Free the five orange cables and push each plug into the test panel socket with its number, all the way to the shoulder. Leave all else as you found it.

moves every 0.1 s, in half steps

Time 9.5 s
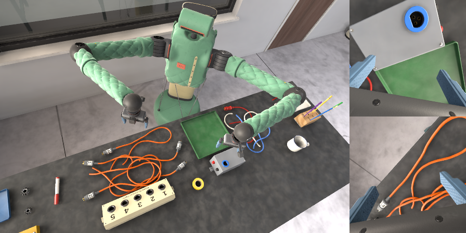C559 R478749381500600500598500481110e395710475 L608754351500600500402500519110e710715425

R500498502 L500496502
R498494502 L498494502
R498488502e505496489 L498488502e491494491
R500478504e505484489 L498478502e491482491
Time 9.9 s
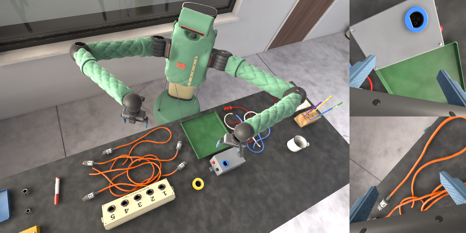C559 R478747381500600500598500481110e395710475 L608752351500600500402500519110e710715425

R500468504e505476489 L500468504e491474491
R498462504e505470489 L500460504e491468491
R498454502e505464489 L500452502e489462489
R500446502e507458489 L498444502e489456489
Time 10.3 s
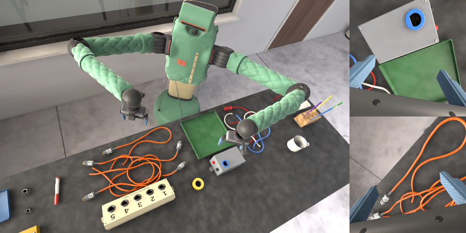C559 R478738381500600500598500481110e395702475 L608743351500600500402500519110e710707425

R500446502e507458489 L498444502e489458489
R500446502e507458489 L498446502e489458489
R500452502e507462489 L500454502e489460491
R500462502e505468489 L500462502e491464491
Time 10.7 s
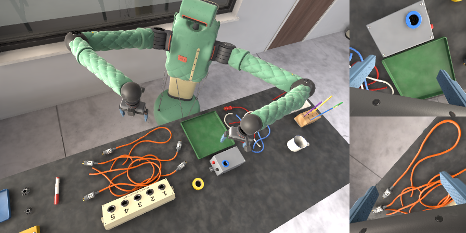C559 R478729381500600500598500481110e395692475 L608734351500600500402500519110e709697425

R498462502e505468489 L500460502e491464489
R498456502e505464489 L498456502e491462489
R498452502e505462489 L498452502e489460489
R500458504e505464489 L498456504e489462491
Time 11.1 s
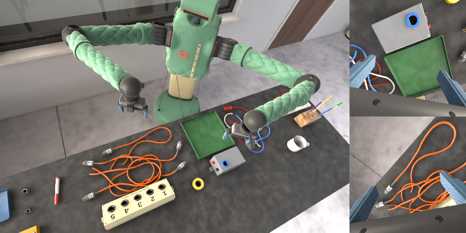C559 R478719381500600500598500481110e395683475 L608724351500600500402500519110e710688425

R500460504e505466489 L500460504e491464491
R500456502e505464489 L500456502e491462489
R498454502e505462489 L498454502e489460489
R498454502e507462489 L498452502e489460489
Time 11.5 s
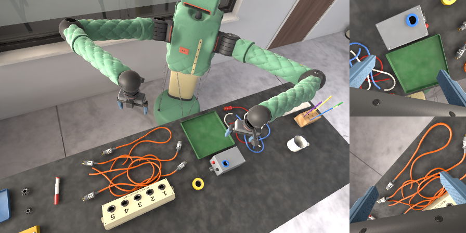C559 R478710381500600500598500481110e395674475 L608715351500600500402500519110e710679425

R498458504e507466489 L498456504e489464489
R500460502e507468487 L500460502e489466489
R500460502e507468487 L500460502e489466489
R500460502e507466487 L500458502e489464489
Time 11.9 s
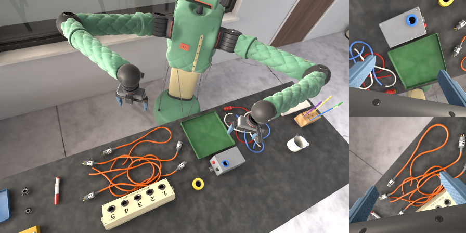C559 R478701381500600500598500481110e395665475 L608706351500600500402500519110e710671425

R498458504e505464489 L498456504e489462489
R498456504e505464489 L498456504e489462489
R500458504e507466487 L498458504e489464489
R500460502e507466487 L500460502e489464489
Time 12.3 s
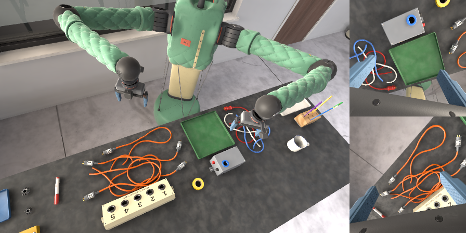C559 R478693381500600500598500481110e395657475 L608698351500600500402500519110e710662425

R498462502e507468487 L500462502e489466489
R498464502e505470487 L498464502e489468489
R500472502e505472487 L498470502e489470489
R500482504e505484487 L498480504e489482489
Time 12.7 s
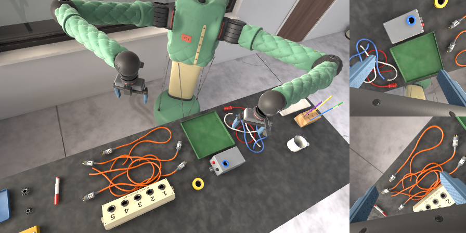C559 R478686381500600500598500481110e395649475 L608691351500600500402500519110e710654425

Re507496487
hold
hold
R486514479498504500460
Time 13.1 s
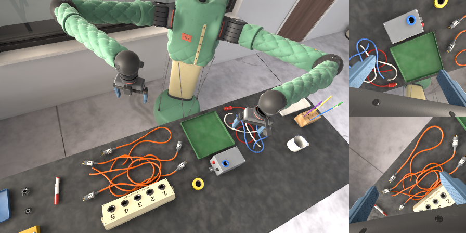C559 R478686380500600500598500481110e394648475 L608691351500600500402500519110e710653425

R471532453496506502460
R459550430496512502460
R455558418494518503467e520526460
R448566409492522505500e525524455
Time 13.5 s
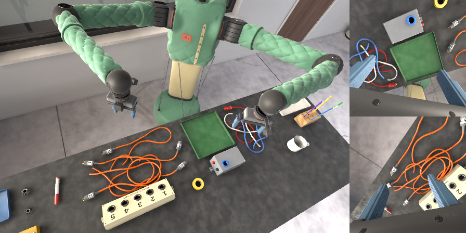C559 R469698364498600497595501470064e396652470 L608691351500600500402500519110e710653425

R446568405489524507500 L500496502
R444568405489526509500
R444568405489528507500
R444568403489528507500
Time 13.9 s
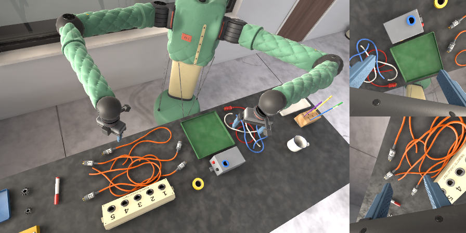C559 R458712345492599492589503454056e401658462 L608691351500600500402500519110e710653425

R444568405489526507500e548534437
R444570403489528507500e555536432
R444568403489528507500e559540433
R446568405489526509500e569548426
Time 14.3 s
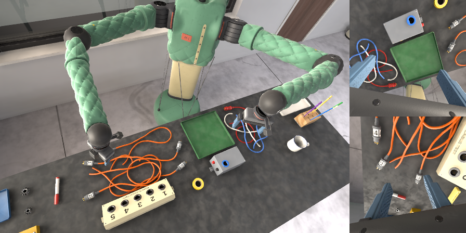C559 R444730321485598488576504435056e410665450 L608691351500600500402500519110e710653425

R446566405487526509500e576552424
R446572407487528507500
R449572415489528507500 L498496504
R454582426489526509500
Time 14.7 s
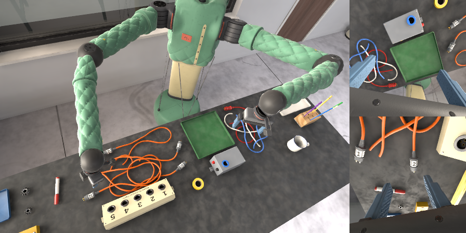C559 R433747301476596485560503420056e425675437 L608691351500600500402500519110e710653425

R464590441489524507500
R474588462491520507500
R484580482492516505500
R493560495494510503500
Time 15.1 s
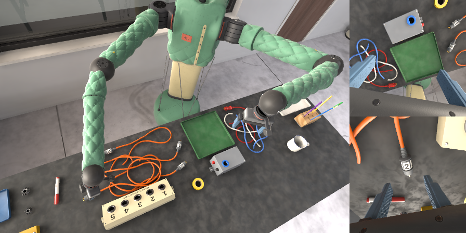C559 R428766293471594484549501413056e437688428 L608691351500600500402500519110e710653425

R496540500496506502500
R500516502
R500502504
R498496504498500500500
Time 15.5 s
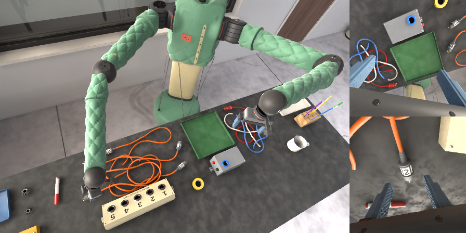C559 R428770293470594484547500412056e439691427 L608691351500600500402500519110e710653425

hold
R498498504498500502488
R498506504493500511500
R498516504488500521500
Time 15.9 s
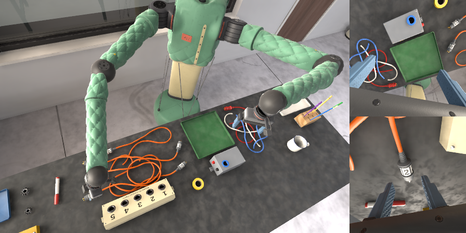C559 R428772293464591481547500412044e438691428 L608691351500600500402500519110e710653425

R500526504485500530500
R500530502481500534500
R500532502481500532500
R498532504485500526500
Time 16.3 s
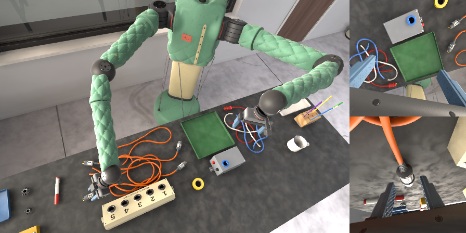C559 R428778292446579471547500412044e438691428 L608691351500600500402500519110e710653425

R498528504490500517500
R498524504495500509500
R498516504
R498510504500500500460
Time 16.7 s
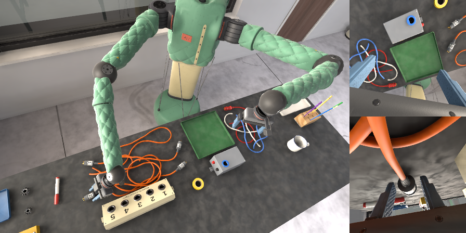C559 R428784293440573467547499412044e439693427 L608691351500600500402500519110e710653425

R498504504500500500460
R498500504500500500460
R498496504500500500464
hold
hold
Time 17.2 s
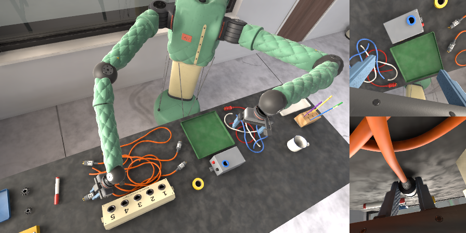C559 R428785293440573467547500412027e440694427 L608691351500600500402500519110e710653425

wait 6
R499494506
hold
R497494506
hold
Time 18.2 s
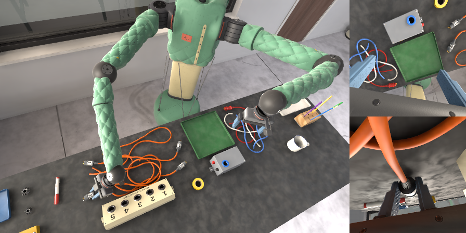C559 R428784293440573467547500412027e439694427 L608691351500600500402500519110e710653425

hold
R502466500494494499500
R502434498487486495500
R502410498481476490500
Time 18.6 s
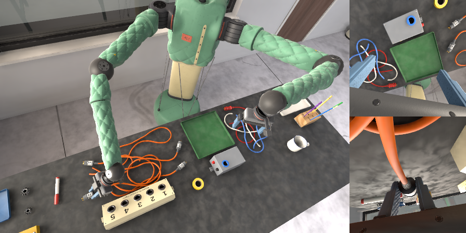C559 R428778292442572461551495414027e434688430 L608691351500600500402500519110e710653425

R504404498476466486500
R508400497470458483500
R512406499466456481500
R514404501462452480500e428486562
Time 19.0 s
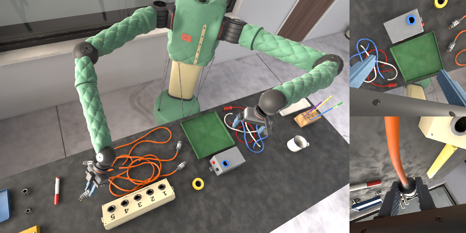C559 R430757292465566433571472435027e415678444 L608691351500600500402500519110e710653425

R517404506462450480500
R519400510462450480500
R519400512462450480500
R520400514462450480500
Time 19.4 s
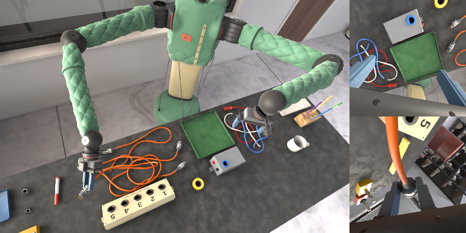C559 R435737293502546411582448475027e399677460 L608691351500600500402500519110e710653425

R520400516462450480500
R520400518462452480500
R520400518464452482500
R520398520464450482500
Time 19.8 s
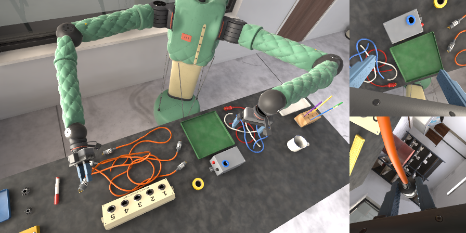C559 R438718296534521408576437514027e394673468 L608691351500600500402500519110e710653425

R522396522462450482500
R521396524462450482500
R517400524464452480500
R515398527462452480500
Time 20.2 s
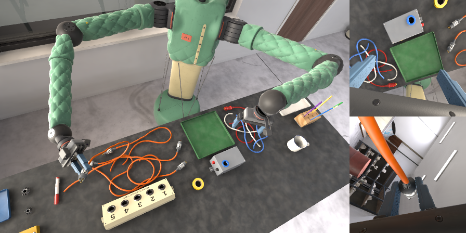C559 R442694300569488429551439560027e396671465 L608691351500600500402500519110e710653425

R515398529462452482500
R513392531464454482500
R513392531470460483500
R513380533476470486500
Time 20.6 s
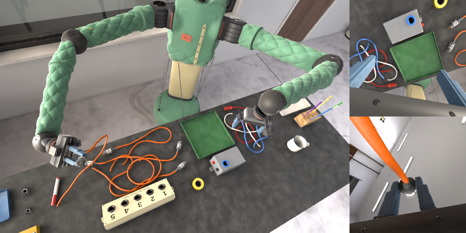C559 R445672306584463461520453586027e404673455 L608691351500600500402500519110e710653425

R513370531483478492500
R513360531489488495500
R513354529 L500496504
R509356527e517444492
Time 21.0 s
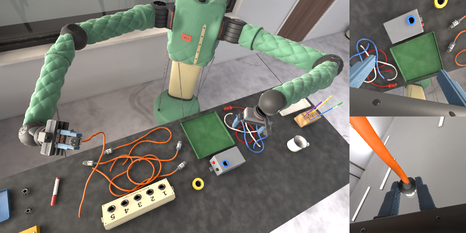C559 R447643312586457472509460591027e405664456 L608691351500600500402500519110e710653425

R511356525500498500500e525442493
R513358525e527444489
R513352525e529444491
R513358527500500498500e531446491
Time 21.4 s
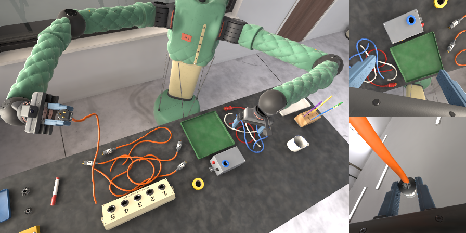C559 R450613317586457473508460591027e406649459 L608691351500600500402500519110e710653425

R515366529502500496500
R519402528507500491500
R523450528514498484500
R525512528521496474500
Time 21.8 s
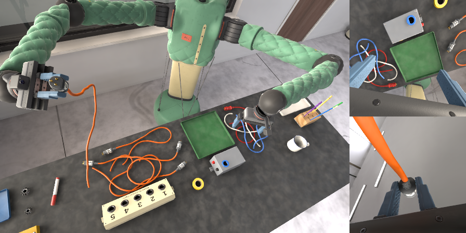C559 R454592322584454472506456590027e405640464 L608691351500600500402500519110e710653425

R531562527527494467500
R533602525534494462500
R539618524538494460500e460584518
R543630526540494460500e465586516
